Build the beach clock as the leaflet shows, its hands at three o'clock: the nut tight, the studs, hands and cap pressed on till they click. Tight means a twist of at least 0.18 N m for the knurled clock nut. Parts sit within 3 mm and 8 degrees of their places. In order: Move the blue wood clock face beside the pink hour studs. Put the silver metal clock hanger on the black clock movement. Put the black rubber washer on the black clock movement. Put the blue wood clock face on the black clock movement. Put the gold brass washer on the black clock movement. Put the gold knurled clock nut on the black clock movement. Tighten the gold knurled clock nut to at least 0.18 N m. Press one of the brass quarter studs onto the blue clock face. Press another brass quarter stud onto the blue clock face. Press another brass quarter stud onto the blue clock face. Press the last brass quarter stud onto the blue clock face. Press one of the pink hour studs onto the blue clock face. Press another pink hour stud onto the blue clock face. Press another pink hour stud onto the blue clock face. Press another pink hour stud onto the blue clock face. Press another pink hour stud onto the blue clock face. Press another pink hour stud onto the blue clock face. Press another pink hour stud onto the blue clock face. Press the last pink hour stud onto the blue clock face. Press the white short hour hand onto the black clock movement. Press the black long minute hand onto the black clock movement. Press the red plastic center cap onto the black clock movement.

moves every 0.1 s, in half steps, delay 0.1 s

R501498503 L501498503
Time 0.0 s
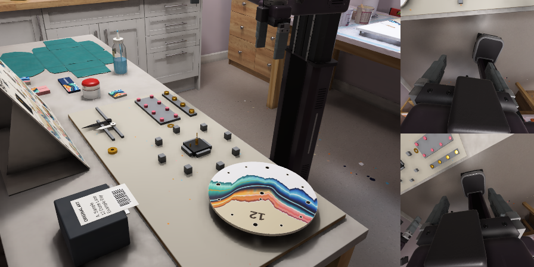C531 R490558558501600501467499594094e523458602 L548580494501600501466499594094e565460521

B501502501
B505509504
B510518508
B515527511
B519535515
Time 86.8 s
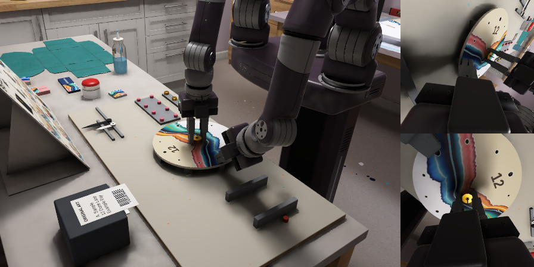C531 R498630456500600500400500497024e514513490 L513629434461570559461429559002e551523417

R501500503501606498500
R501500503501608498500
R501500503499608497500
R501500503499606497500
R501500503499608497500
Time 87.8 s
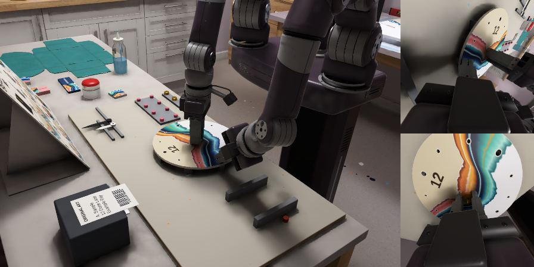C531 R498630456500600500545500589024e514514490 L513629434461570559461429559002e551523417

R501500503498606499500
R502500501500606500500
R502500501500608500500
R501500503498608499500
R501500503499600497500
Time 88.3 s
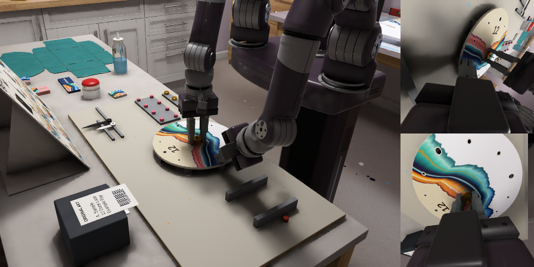C531 R498630456500600500600500506024e514514490 L513629434461570559461429559002e552523417

R501498503498560499500
R501498503500520500500
hold
hold
R502498501500454500515
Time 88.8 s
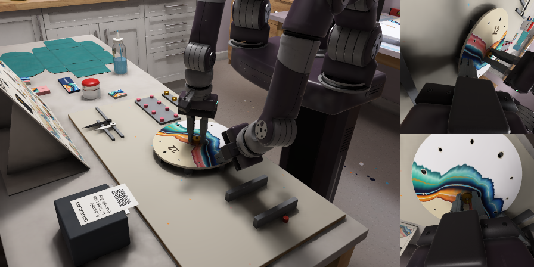C531 R498630456500600500598500479024e514514490 L513629434461570559461429559002e552523417

R502498501500408500511
R499498502500394500500
R499500502499392502500
R499500502499392502500
R499498502502392501500
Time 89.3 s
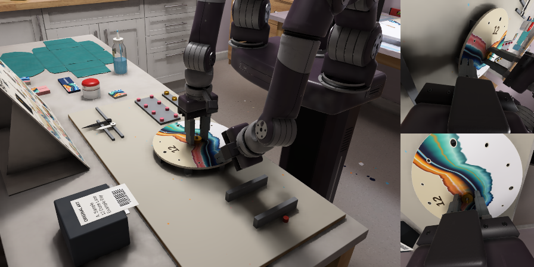C531 R498630456500600500572500569035e514514490 L513629434461570559461429559002e552523417

R499498502502394501500
R502500501499394502500
R502500501499394502500
R501498503500392500500
R499498502500392500500
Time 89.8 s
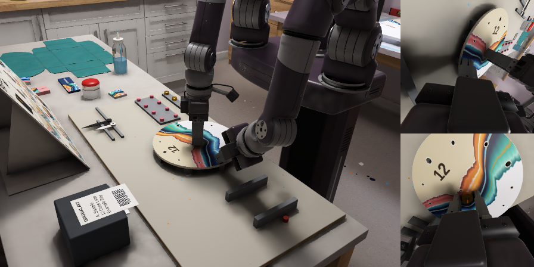C531 R498630456500600500478500597035e514514490 L513629434461570559461429559002e551523417

R499498502502394501500
R501498503501394503500
R501500503499392502500
R499500502500392500500
R499498502502394501500
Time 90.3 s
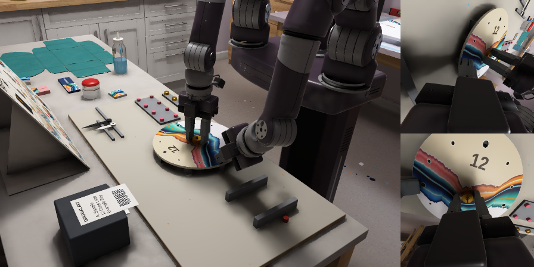C531 R498630456500600500405501531035e514514490 L513629434461570559461429559002e551523417

R499498502499394502500
R502498501499394502500
R501498503501392503500
R499500502499392502500
R500500500500394500500
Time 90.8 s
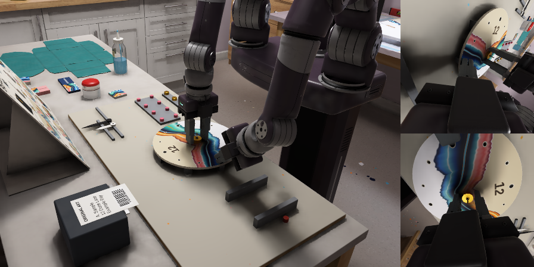C531 R498630456500600499425500434035e514514490 L513629434461570559461429559002e551523417

R501498503501394503500
R501498503499394502500
R499498502500392500500
R499498502499392502500
R500500500499394502500
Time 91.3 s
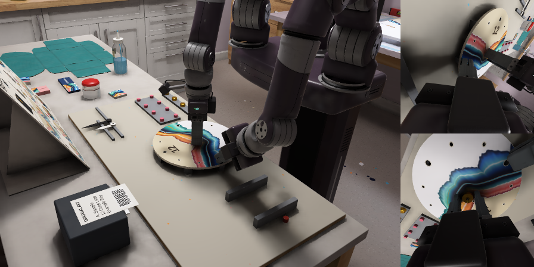C531 R498630456500600500519500402035e514514490 L513629434461570559461429559002e551523417

R502500501499394502500
R501498503499408502484
R499498502500484500500
R499498502501566498500
R499498502500602500500
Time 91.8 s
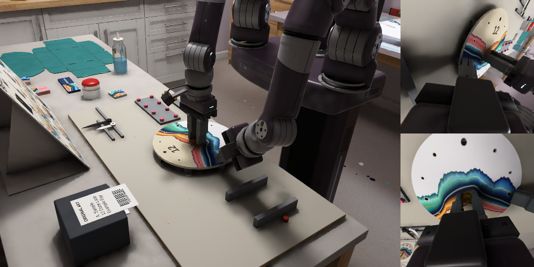C531 R498630456500600500550500414024e514514490 L513629434461570559461429559002e551523417

R499498502500608500500
R501498503499608497500
R501498503499608497500
R501498503500608500500
R501498503501606498500
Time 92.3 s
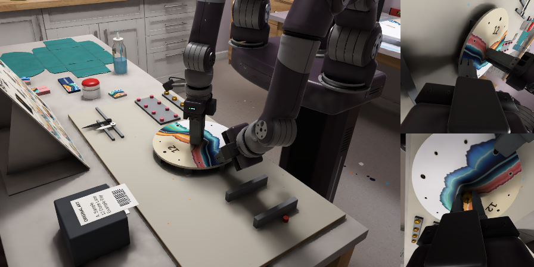C531 R498630456500600500451500413024e515514490 L513629434461570559461429559002e551523417

R501498503499606497500
R499498502498608499500
R501498503498608499500e496496494 Le499504502
R501500503499606497500
R501500503501606498500
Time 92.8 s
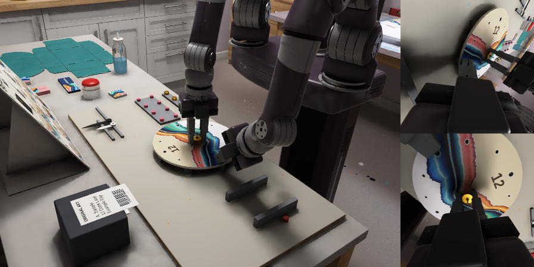C531 R498630456500600499400500497024e514513489 L513629434461570559461429559002e552523417

R501498503501608498500
R501498503499608497500
R501498503499606497500
R501498503499606497500
R501498503499608497500
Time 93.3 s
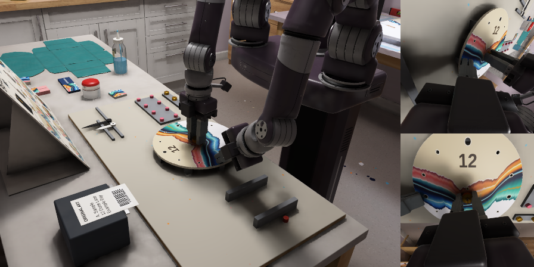C531 R498630456500600500446500584024e514513489 L513629434461570559461429559002e552523417

R501498503499608497500
R502498501498608499500
R502498501498608499500
R502498501498606499500
R502500501498606499500
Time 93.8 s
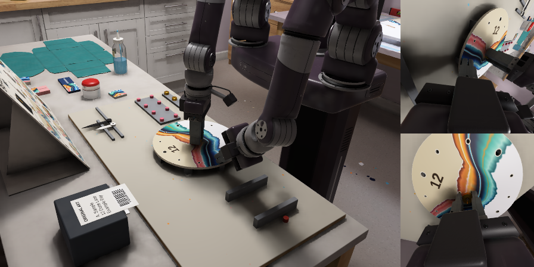C531 R498630456500600500546500589024e514513489 L513629434461570559461429559002e552523417

R502498501498606499500
R502498501498608499500
R502498501498608499500
R500498500498606499500
R500498500498598499500
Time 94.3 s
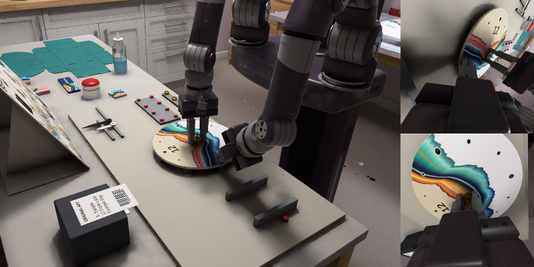C531 R498630456500600501600500507024e514513489 L513629434461571559461429559002e552523417

R500498500498562499500
hold
hold
hold
R499498502500458500515
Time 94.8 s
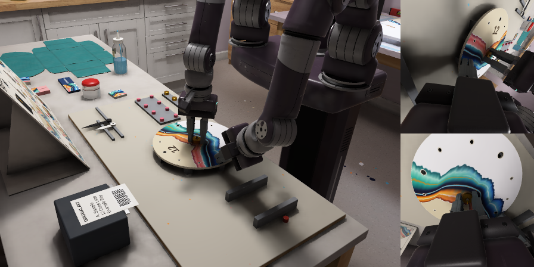C531 R498630456500600500598500479024e514514489 L513629434461570559461429559002e552523417

R501498503499414502511
R501498503499400502500
R501500503500400500500
R500500500500398500500
R500498500500398500500
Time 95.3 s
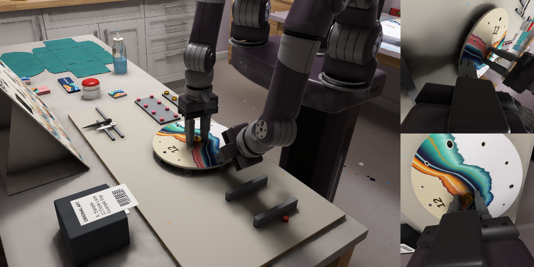C531 R498630456500600500576500565035e514513489 L513629434461570559461429559002e552523417

R501498503500400500500
R501498503500400500500
R501500503499398502500
R499500502499398502500
R499498502502400501500
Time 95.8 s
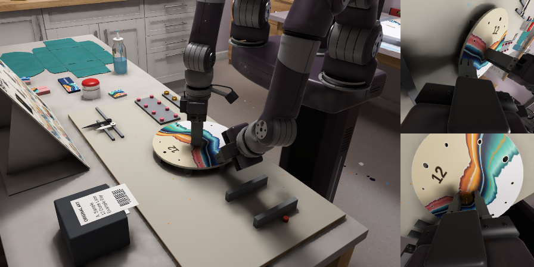C531 R498630456500600499489501599035e514513489 L513629434461570559461429559002e552523417

R501498503502400501500
R501500503499400502500
R501500503499400502500
R499498502502400501500
R500498500502398501500
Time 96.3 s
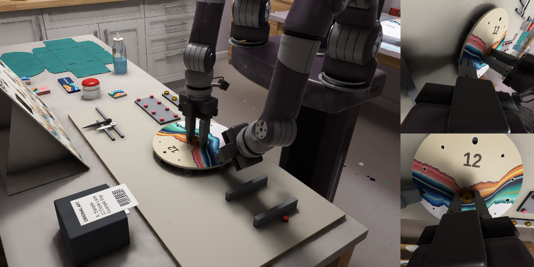C531 R498630456500600500412500547035e514513489 L513629434461570559461429559002e552523417

R502498501499400502500
R501498503499400502500
R499500502500398500500
R499500502500398500500
R501498503499400502500
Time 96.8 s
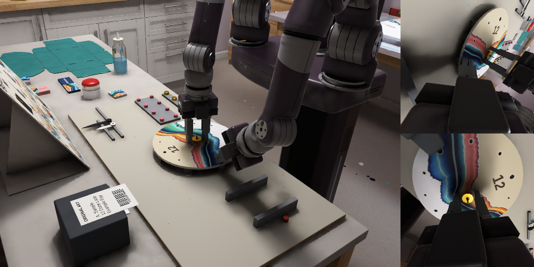C531 R498630456501600500412501453035e514514489 L513629434461570559461429559002e552523417

R501498503501400503500
R499498502501400503500
R499500502499414502466
R501500503500488500500
R501498503500566500500
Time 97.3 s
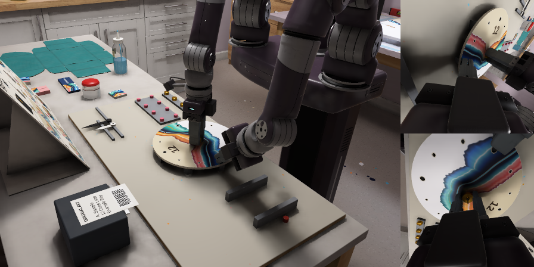C531 R498630456500600500453500412025e514514489 L513629434461570559461429559002e552523417

R502498501498602499500
R502498501499608497500
R500498500499608497500
R499498502501608498500
R501498503499606497500
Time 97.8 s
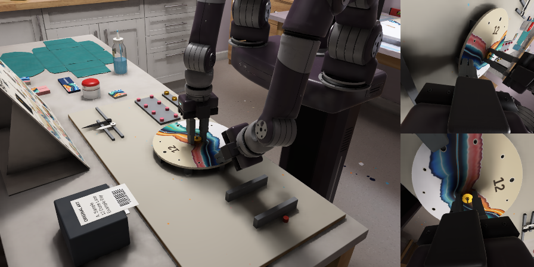C531 R498630456500600500401500485025e514514489 L513629434461570559461429559002e552523417

R501498503499606497500
R501498503499608497500
R501498503499606497500
R499498502499606497500
R499498502499608497500
